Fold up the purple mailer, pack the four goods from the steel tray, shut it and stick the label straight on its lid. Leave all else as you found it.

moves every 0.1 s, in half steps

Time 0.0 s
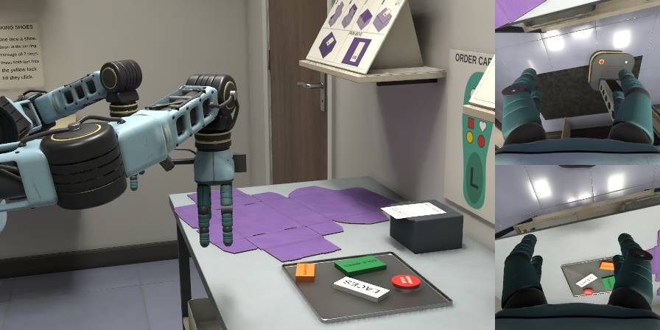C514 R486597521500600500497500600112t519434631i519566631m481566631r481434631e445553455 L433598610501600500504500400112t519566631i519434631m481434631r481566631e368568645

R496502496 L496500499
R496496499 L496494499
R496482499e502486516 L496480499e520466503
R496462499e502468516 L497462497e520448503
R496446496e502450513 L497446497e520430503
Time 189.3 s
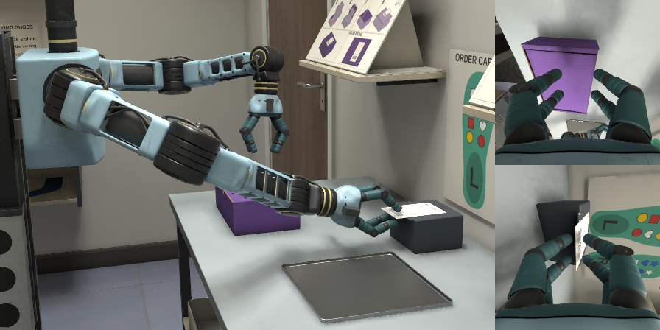C514 R573616590594525522524403506012t519487632i519515631m481514631r481484632e470566528 L508597669493598484596510524044t519530631i519470631m481470631r481530631e445555717

Rt500506500i500494500m500494500r500506500
Rt500506500i500494500m500494500r500506500
Rt500506500i500494500m500494500r500506500
Ri500494500m500494500r500506500
Rt500502499i500498499m500498499r500502499
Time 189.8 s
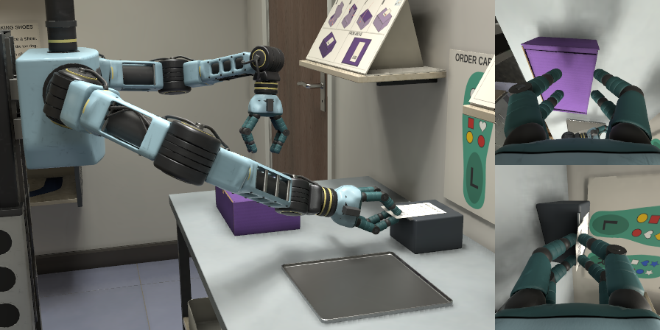C514 R573616590594525522524403506000t519494632i519508632m481507632r481492632e470567528 L508597669493598484597510524044t519530631i519470631m481470631r481530631e445555717

Rt500505497i500494497m500494497r500505497
Rt500508496i500490495m500490495r500510495
R494500500t500509495i500487493m500487493r500512494
Rt500508496i500488494r500510495
Rm500488494
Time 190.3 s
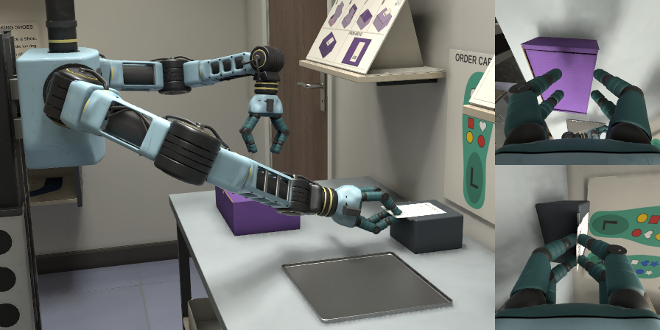C514 R573616590594525522524403506000t519495631i519507631m481506631r481494630e470567528 L509597669493598484596510524044t519530631i519470631m481470631r481530631e445555717

R494490500 Lt500497500i500503500m500503500r500496500
R499472501 Lt500492498i500511498m500511498r500489498
R499456501 L493500499t500495500i500504500m500505500r500495500
R499444501e514472508 Lt500495499i500507499m500507499r500493499
R497442500 L493500499t500489497i500515496m500515495r500484495
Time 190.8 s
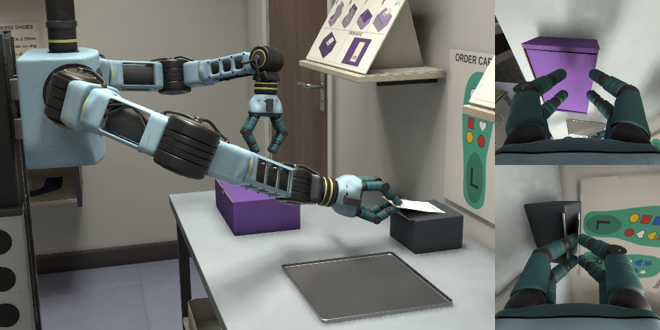C514 R573610590594525522524403506000t519495630i519507631m481506631r481494630e470564527 L508597668493598484597510524028t519523630i519478630m481478630r481521630e445555717

R496440499 L494500497500502500500t500498500i500503500m500503500r500496500
R490442499 Lt500493498i500511497m500511497r500489496
R486442497 L494502497t500501501i500499501m500498501r500501501
R466446509499500501500 Lt500494499i500509498m500509498r500491498
R439454530499500504500 Lt500500502i500497503m500497503r500504503
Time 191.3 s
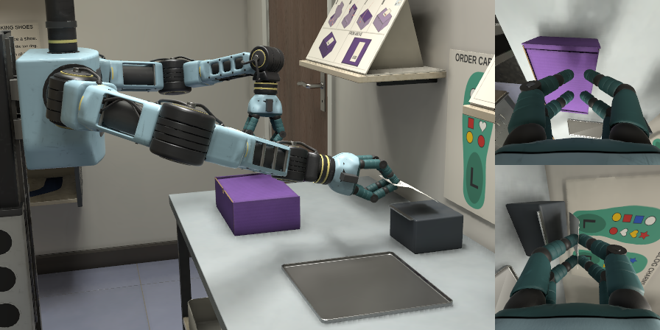C514 R570598591594526522525403506000t519495630i519507631m481506631r481494630e469557523 L508597668493598484597511523010t519515629i519489628m481489628r481510628e445555716

R413466552499500507500 L493500499t500497500i500504500m500505500r500496500
R397472565499500510500e509484508 Lt500500502i500498503m500498503r500503503
R393474569499500510500e516484518 L493500499500502500500t500498501i500501502m500501502r500499502
R392474570497500509500 Lt500497501
R392480570497500509500 L493502499t500496500i500504500m500504500r500496500
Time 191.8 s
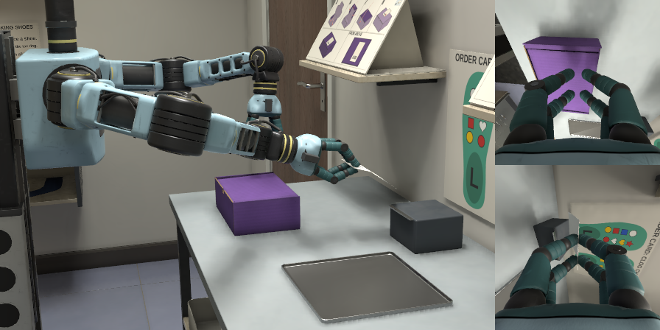C514 R551592603592531522530405507000t519495630i519507631m481506631r481494630e468553522 L508597668493598484597511522008t519513631i519488631m481488631r481511631e445555716

R390490572 Lt500495500i500505500m500505500r500495500
R389498570 Lt500495500i500505500m500505500r500495500
R388508572500500500500e536514555 Lt500495500i500505500m500505500r500495500
R388512572 Lt500495500
R389514573500500497500i500488494m500488494r500508497 Lt500493497i500511495m500512495r500489495
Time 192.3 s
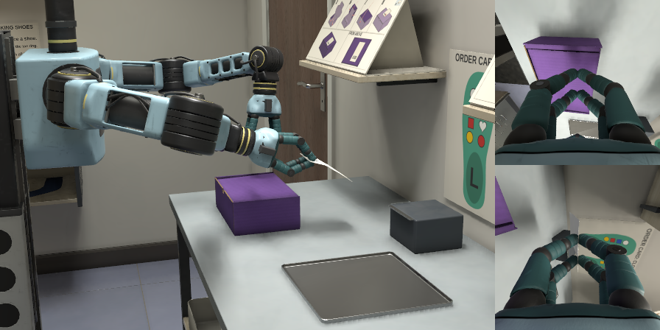C514 R529592616592533522532406508000t519495630i519507631m481506631r481494630e473555528 L507597668493598484597511522000t519506631i519493632m481493632r481506632e445555716

R390514572500502497500 Lt500490495i500516492m500516492r500484492
R390512572 Lt500497498i500507497m500507497r500493497
R389512570e532536599 Li500506498r500494498
R389512570500500497500e526536604 Lt500498499m500506498
R389512570e519538612 Lm500506497r500494497
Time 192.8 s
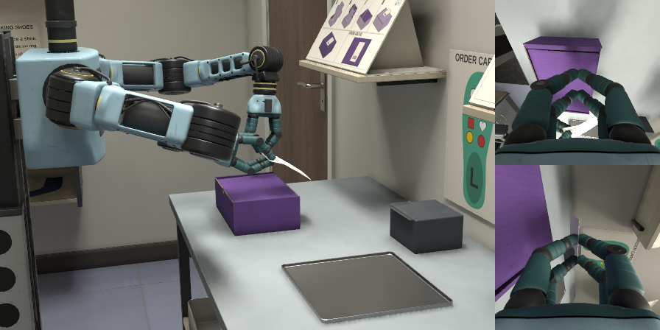C514 R507594630593532521531405508000t519495630i519507631m481506631r481494630e479562546 L507597668493598484597511522000t519507631i519494631m481494632r481506632e445555716

R389514570500500497500e511542614 Li500505497
R407512557e504536596 Lm500505497
R441506537501500499500 Lr500495497
R470504516 Li500505498
Lt500498499
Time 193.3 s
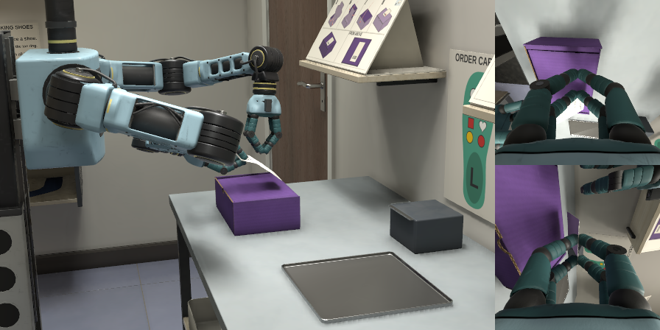C514 R493596639593530521530405507000t519495630i519507631m481506631r481494630e481568563 L507597668493598484597511522000t519507631i519494631m481494631r481506631e445556716

Lr500495498
Li500505498
R497504500
R497514500500500497500 Lr500495498
R496526499501500496500 Li500504498m500504498
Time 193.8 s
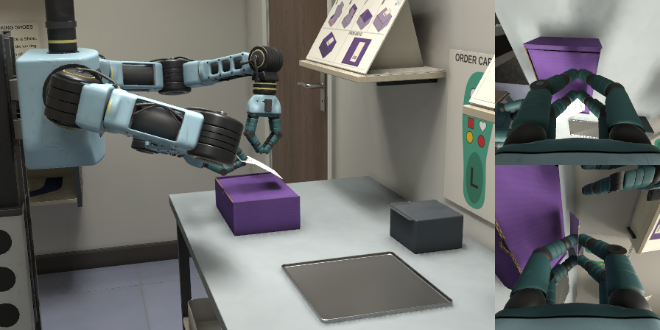C514 R493597639593530521529405507000t519495630i519507631m481506631r481494630e480568564 L507597668493598484597511522000t519507631i519494631m481494631r481506631e445556716

R496536499500500494500 Lr500496498
R494542497
R493540499497498509500
R490536499496498524500e497504483 L496502493
R489532497493500535500 L502514466506502500500t500498499
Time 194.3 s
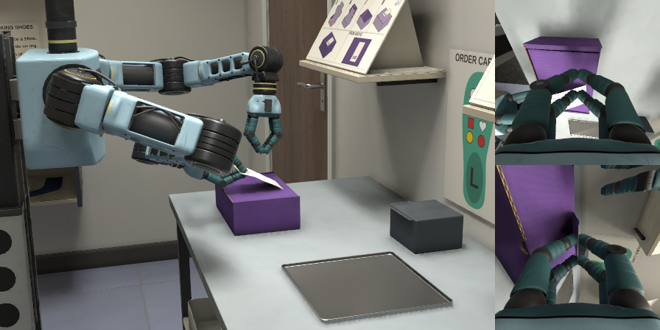C514 R493604639592532521531405508000t519495630i519507631m481506631r481494630e479572563 L507597668493598484597511522000t519507631i519494631m481494631r481506631e445556716

R490528496492500543500 L509526436510502501500
R493524496492500543500 L516536412514502503500
R494520497491500541500 L519540401516500504500
R496514499493500530500 L519540398517500503500m500504498
L515540402516500501500
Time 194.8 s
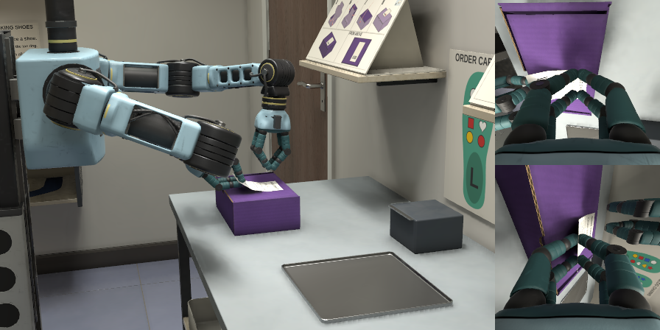C514 R492609639579559518557419513000t519495630i519507631m481506631r481494630e479572560 L512604650490599494597511523000t519507631i519494631m481493631r481506631e452555701

L506536431
L500534460506500500500
L496532487
L493530499
L492528500r500497498
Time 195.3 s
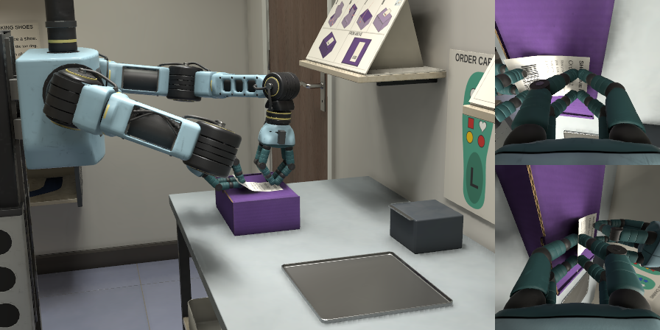C514 R492609639578560518558420514000t519495630i519507631m481506631r481494630e479572560 L513610644489599498597511523000t519507631i519494631m481493631r481506631e455557690

L492528500m500503498
Lt500499499
L492518500t500495498i500509495m500509495r500491495
Lt500486493i500523485m500523486r500477486
Lt500478487i500534474m500534475r500467475
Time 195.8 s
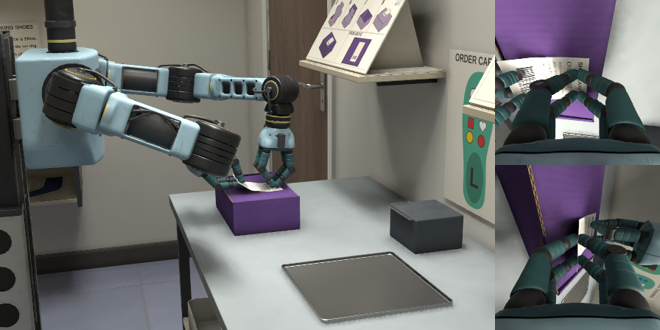C514 R491609639578560518558420514000t519495630i519507631m481506631r481494630e479572560 L513612644490599498597510523000t519505629i519495630m481494630r481505629e455558690

Lt500478486m500534474r500467475
Li500534474r500467476
Lt500501503i500500502m500500502r500502503
Lr500501503
Rt500504498i500493497m500493497r500504498 Lt500500502i500501501
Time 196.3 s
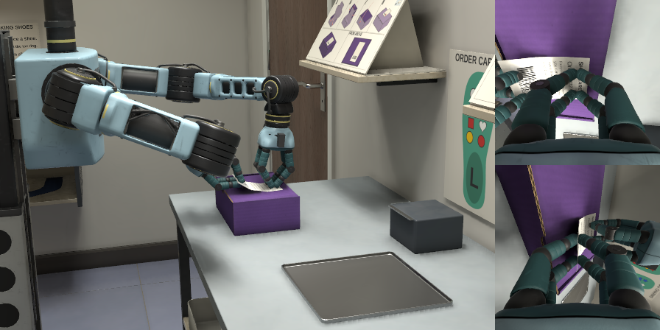C514 R491609639578560518558420514000t519495630i519507631m481506631r481494630e479572560 L513612643490599498597510523000t519505630i519493632m481492632r481505630e455558690

Rt500500499i500499500m500501500r500501500 Lt500495497i500514493m500513493r500491495
Rt500498500i500502500m500502500r500498500 Lt500485492i500528483m500528483r500477486
Rt500496500i500504500m500504500r500496500 Lt500477485i500539470m500538471r500466474
Rt500490500i500510500m500509500r500490500 Li500537472m500537472r500467475
Rt500489500i500507500m500508500r500489500
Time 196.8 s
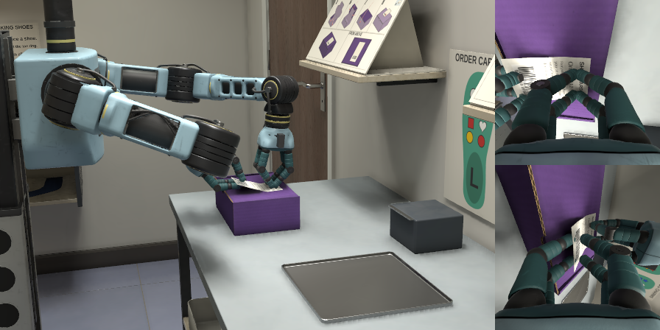C514 R491609639578560518558420514010t519487631i519513631m481512631r481488630e479572560 L513612643489599498597511523000t519504629i519495631m481494631r481503629e455558690

Rt500491500r500490500
Rt500494500r500493500
R496500499499500507500r500495500
R497496500496500521500t500501499i500497499m500496499r500503499
R497492500493500533500t500507498i500491497m500491497r500510497e504486490
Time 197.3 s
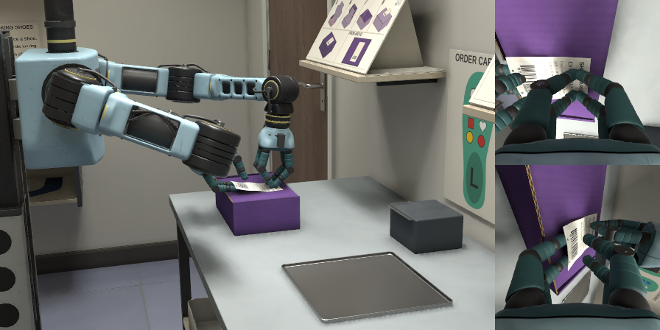C514 R492609639575564517562423515017t519481630i519514630m481514630r481482630e479572559 L513612643489599498597511523000t519504629i519495631m481494631r481503629e455558690

R497490500492500540500t500510497i500487495m500487495r500515495e506482489
R494490500492500534500r500511497 Lt500484490i500530479m500529480r500474482
R490492499495500523500t500504499i500494498m500494498 Lt500490494i500521487m500521487r500483489
R483492497t500500501i500500501m500499501r500500501 Lt500497498i500512494m500511494r500492496
R480494497t500499501i500502501m500501501r500498501 Lt500502500i500504498m500503498r500500499
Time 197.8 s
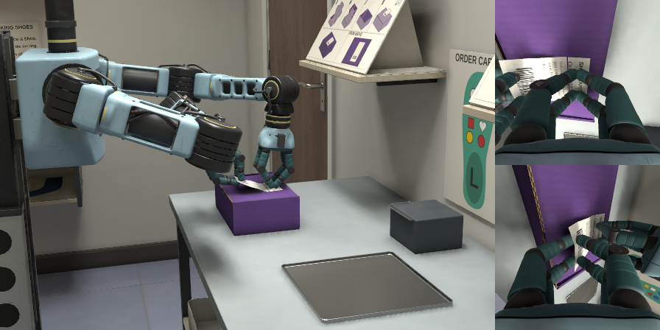C514 R491608638562577514575436517001t519489629i519506628m481506628r481491629e480570559 L513612643489599498597511523000t519505629i519494631m481493631r481504629e455558690

R473494496t500498501i500503501m500502501r500497501 Lt500493496i500517491m500517491r500487493
R465494493t500499501i500502502r500499501 Lt500483490i500531479m500531479r500475482
R467494493i500502502m500502502r500498501 Lt500479487i500536473m500536473r500469476
R472496495
Lt500480488m500536474
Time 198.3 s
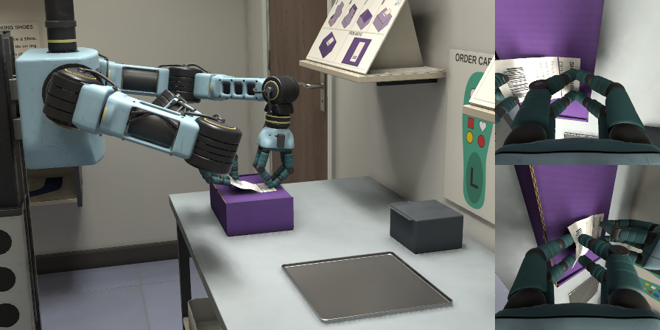C514 R487607637562577514575436517004t518488631i519509630m481509630r481489631e480570559 L513612643489599498597511523000t519504628i519494630m481493630r481502628e455558690

Rr500500499 Lt500480488
Li500536474
Rt500496501i500507501m500507501r500494501 Lt500479488m500537474r500469478
Rr500493501
Rr500493501 Lt500481489i500533476m500533476r500472479
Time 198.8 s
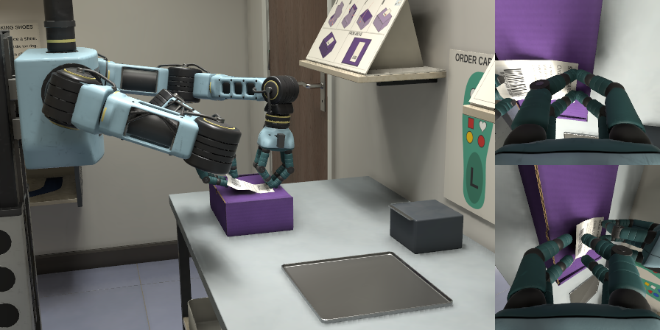C514 R486606637562577514575436518012t518485631i519513631m481513631r481485631e480570560 L513612643489599498597511523000t519504628i519495630m481494630r481503629e455558690

Lt500487493i500526484m500525484r500479486
Rr500498500 Lt500494497i500517491m500516491r500488493
Rr500501500 Lt500500499i500507497m500506497r500497498
R499504501501502496500r500502500 Lt500502501i500503499m500502499r500501500
R499508501503506483500 Lt500499499i500506497m500506497r500497498
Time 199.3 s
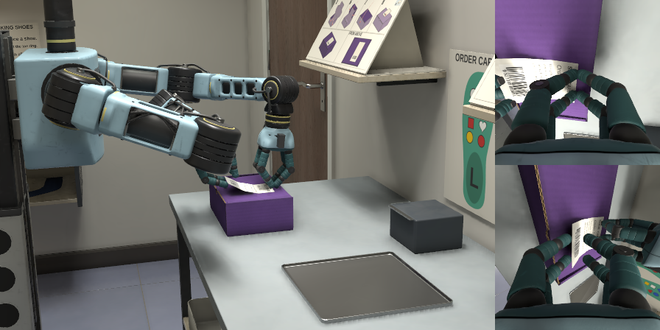C514 R486606637563576514574435517015t518484631i519516631m481516631r481483632e480570560 L513612643489599498597511523000t519506629i519494630m481493630r481505629e455558690

R499512504505510472500 Lt500488494i500520488m500520488r500482489
R499514504507514462500 Lt500480488i500532477m500532477r500470479
R499514504507514462500 Lt500478487i500534474m500534474r500468476
R497510503 Li500534474r500469477
Lm500535475
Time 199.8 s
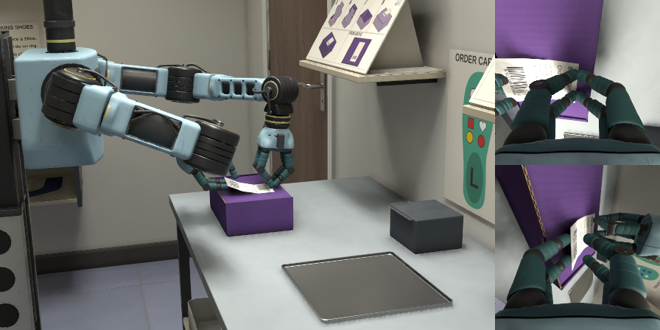C514 R486608638579560511560420509016t518484632i519516631m481516631r481483632e479573565 L513612643489599498597511523000t519504628i519495630m481494630r481503628e455558690

Lt500479488r500469478
Rt500506500i500495500m500494500r500506500 Li500535475
Li500535474r500468477
Rt500506500i500495500m500494500r500506500 Lt500483491i500530480m500530480r500474482
Rt500506500i500495500m500494500r500506500 Lt500489494i500522487m500522487r500482489
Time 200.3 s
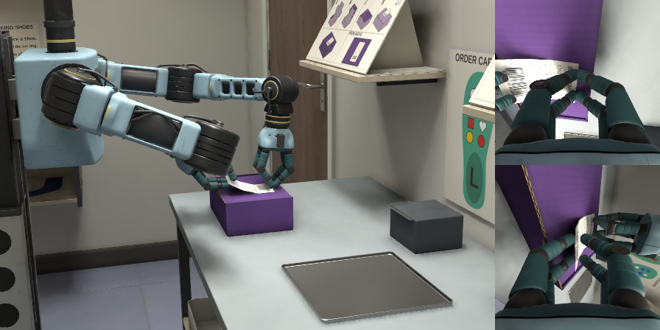C514 R486608638579560511559420508004t518491632i519511631m481510631r481489632e479573566 L513612643489599498597511523000t519504629i519495630m481494630r481503629e455558690

Rt500506500i500495500m500494500r500506500 Lt500496498i500513494m500512494r500491495
Ri500495500m500495500r500506500 Lt500502501i500503499m500503499r500501500
Rt500502499i500498499m500497499r500503499 Lt500499500i500506498m500506498r500496499
Rt500505497i500493497m500492496r500507496 Lt500489495i500521489m500520489r500482490
Rt500508495i500489494m500487493r500512493 Lt500480488i500532477m500532477r500470479
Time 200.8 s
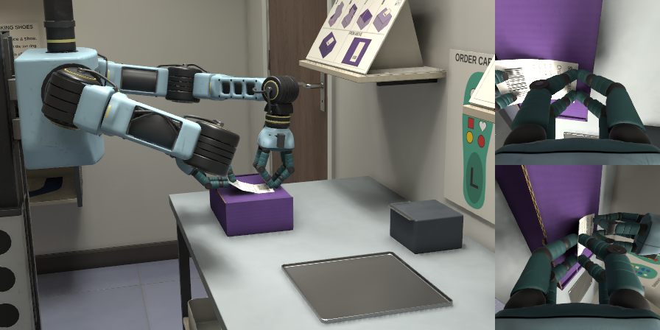C514 R486608638579560511559420509000t518495631i519508631m481507632r481493631e479573566 L513612643489599498597511523000t519505629i519495630m481494630r481504629e455558690

Rt500508496i500487494m500486493r500513493 Lt500478487i500535474m500535474r500468476
Ri500488494
Li500535474m500535474
L496512501r500468476
L496502501t500479487
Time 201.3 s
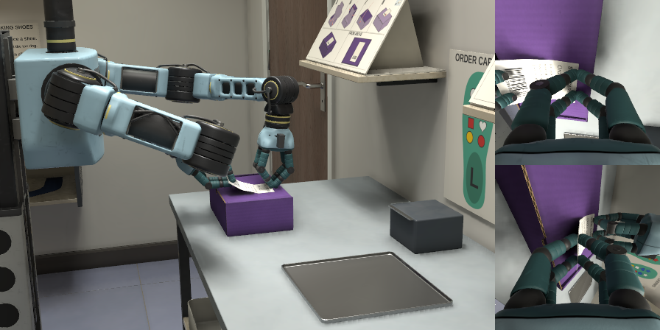C514 R486608638579560511559420509000t518495631i519507631m481506631r481494631e479573566 L513612643489599498597511523000t519504628i519495630m481494630r481503629e455558690

L493488501500502497500t500478488i500536474m500536474r500468477
L482484519t500480488i500533475m500533475r500470478
L465484541t500486493i500526483m500526484r500478486
L451490561500502497500t500493496i500517490m500517490r500487492
L444496571501500496500t500499499i500507496m500507496r500496498
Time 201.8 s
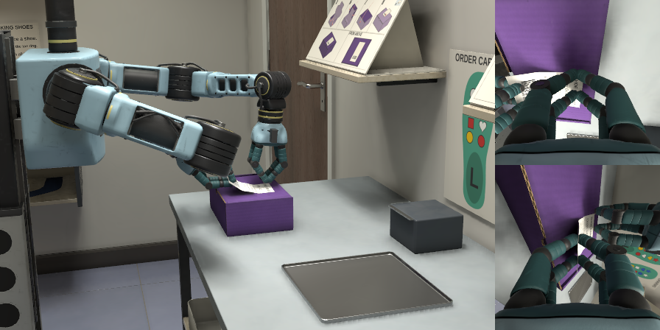C514 R486608638579560511559420509000t518495631i519507631m481506631r481494631e479573566 L508610649491600498597509522000t519505629i519495631m481494630r481504629e453558698

L444500574501500496500t500502501i500502499m500502499r500501500
L444500571t500502500
L452506554t500501500
L464514531500500500500i500503498r500499499
L475522512t500497499i500506497m500506497r500496498
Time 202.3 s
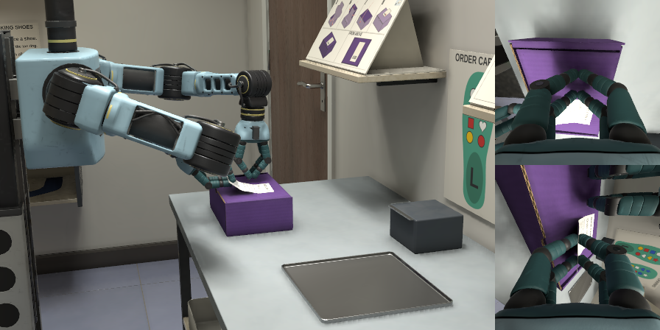C514 R486608638579560511559420509000t518495631i519507631m481506631r481494631e479573566 L500610660493600498597507522000t519508630i519494631m481493631r481507630e446559714

L480524500t500491495i500515491m500515491r500486492
R501494499501500499500 L486520497t500497499i500505497m500505497r500496498
R504486499501500496500 Lt500500501i500501499m500501499r500499499
R507478501e507482493 Lt500493498i500512494m500512494r500489495
R508476500500500494500 Lt500483491i500526483m500526483r500475484
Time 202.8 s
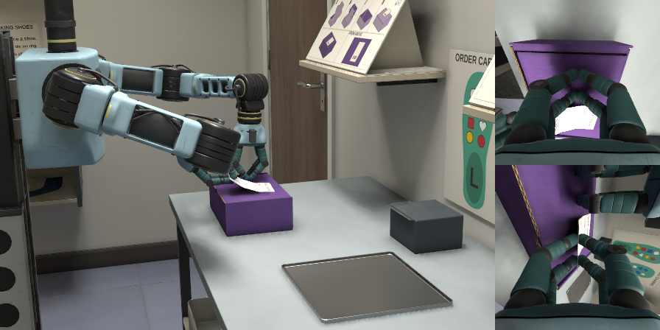C514 R487606638580559511558419508000t519495631i519507631m481506631r481494631e479572566 L498612660494600499597506522000t519507629i519495630m481494629r481505629e445560715

R510476501500500494500 Lt500477486i500534474m500534475r500467476
R510476501501500493500 L493510499t500478487
R510476501501500493500 Li500533475
R511476503501500493500 Lt500478487m500533475r500468477
R510476501500500492500 Li500533475
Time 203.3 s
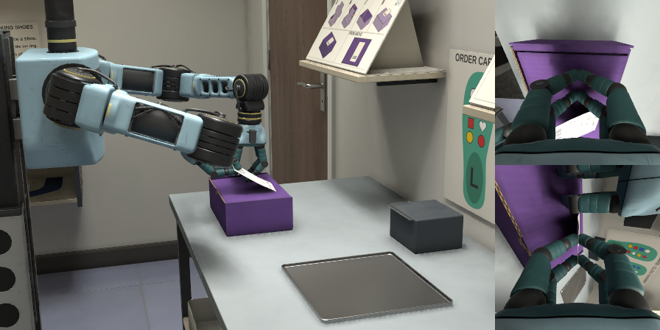C514 R490600638583555512554416508000t519495631i519507631m481506631r481494631e480569566 L498612660494600499597507522000t519506628i519496629m481495629r481504628e445560715

R510474501500500492500 Lm500534475
R504474501501500490500 Lt500477487i500534475
R500474500503500489500 Lr500467477
R496474499503500486500
R494474500501500484500 Lr500467476
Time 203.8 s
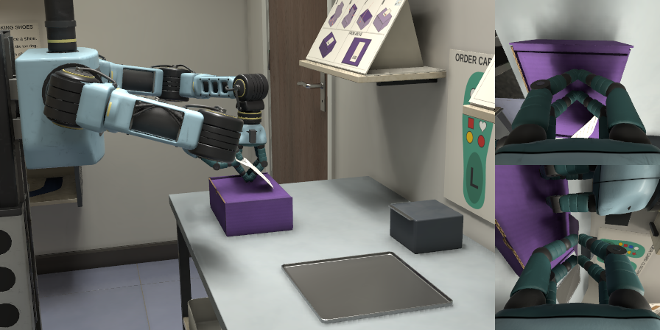C514 R491595638587548512548412507000t519495631i519507631m481506631r481494631e481567566 L498612660494600499597507522000t519505629i519496630m481495630r481504629e445560715

R493482499501496482500e504484499 Lm500535474
R491492497503492477500e504484493
R491502497504488473500e504486487
R490506499504486473500e503490486
R491506497503490480500e503490489
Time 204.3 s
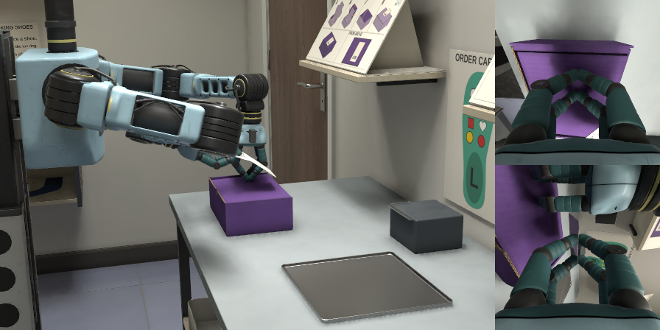C514 R490593638592533519533406507000t519495631i519507631m481506631r481494631e481565567 L498612660494600498597507522000t519505629i519496630m481495630r481504629e445560715

Re503492489
R496504499m500486493r500511495
hold
hold
R497520500501500499500
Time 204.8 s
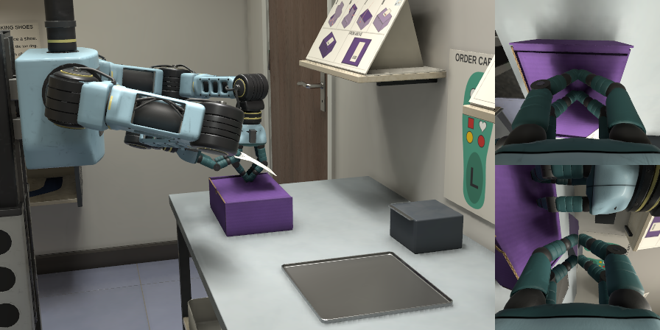C514 R490593638593531521530405507000t518495631i519507631m481506631r481494631e482564567 L498612660494600498597507522000t519505629i519496630m481495630r481504629e445560715

R494536500501500496500
R494552500501498493500
R492556500501498496500
R490550499499498510500
R489544497495500526500
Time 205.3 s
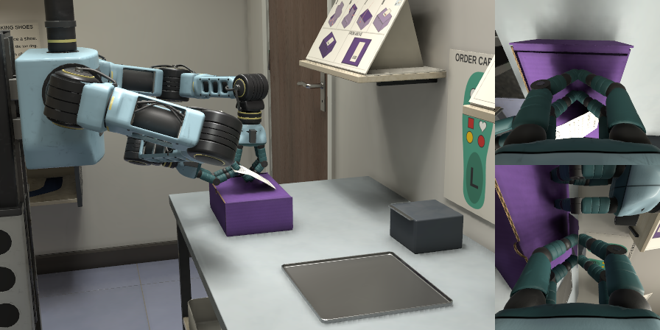C514 R489603638593530521530405507000t518495631i519507631m481506631r481494631e480569567 L498612660494600498597507522000t519505629i519496630m481495630r481504629e445560715

R490534499492500537500e500504472
R490528499491500541500 L496508499
R493524499492500543500 L500500500
R496520499492500540500 L507490501
R496514499493500530500 L511478503
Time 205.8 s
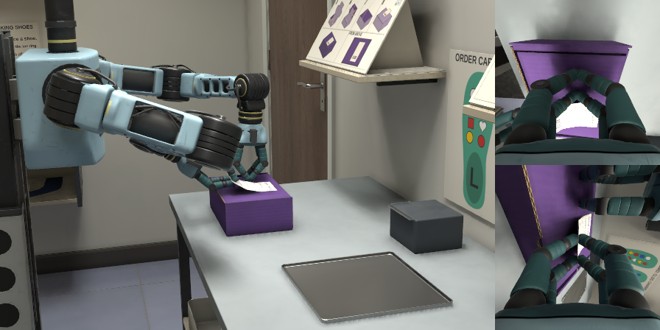C514 R488608638582554519552416512000t518495631i519507631m481506631r481494631e480570563 L498612660493600498597507522000t519505629i519496630m481495630r481504629e445560715

L516470498500502500500
L520476477
L525486452500500503500
L529496433500500503500
L530500423500500503500i500535473
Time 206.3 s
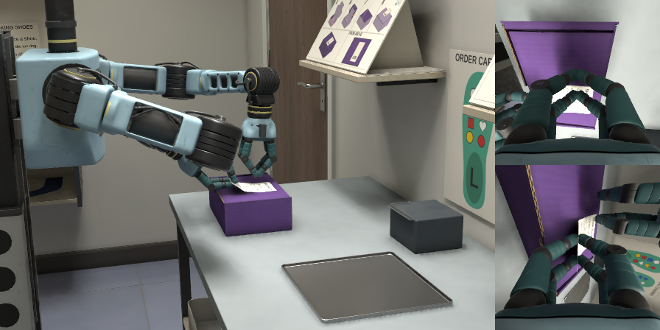C514 R487609638578560517558420514000t518495631i519507631m481506631r481494631e480570562 L504608654491600498597509521000t519505629i519496630m481495630r481504629e449558708

L530500421500500503500
L528502426t500483491i500529481m500528481r500473483
L516508446499500501500t500489495i500520489m500520489r500482490
L507516470t500495498i500511495m500510495r500491496
L497522489t500501500i500503498m500502498r500499499
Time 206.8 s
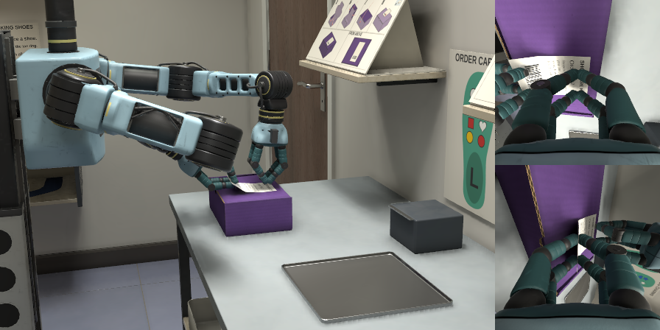C514 R487609638578560518558420514000t518495631i519507631m481506631r481494631e480570562 L509609642489599498597511521000t519506630i519495631m481494631r481505630e454557693

L494526500i500502498m500502498r500499499
L492526500
L493526501r500498499
Lt500495498i500509496m500509496r500492496
Lt500486493i500523486m500523486r500479487
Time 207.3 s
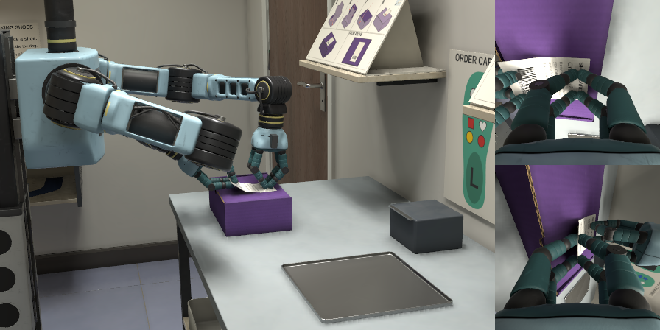C514 R487609638578560517558420514000t518495631i519507631m481506631r481494631e480570562 L509612642490600498597510521000t519506629i519495630m481493630r481505629e454558693

L492518500t500478487i500534474m500534474r500468476
Li500534474m500534474
Lt500479488m500534475r500469477
hold
Lt500478488i500534475r500468477
Lm500534475
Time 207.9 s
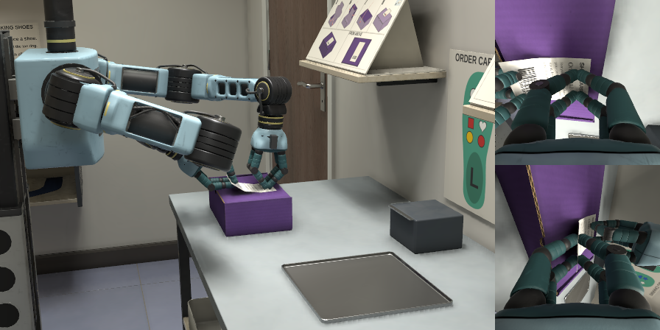C514 R487609638578560517558420514000t518495631i519507631m481506631r481494631e480570562 L509612642490599498597510521000t519505628i519496629m481495629r481504628e454558693

hold
Li500535475m500535475r500468477
R500504500 Li500535474
Lt500478487
hold
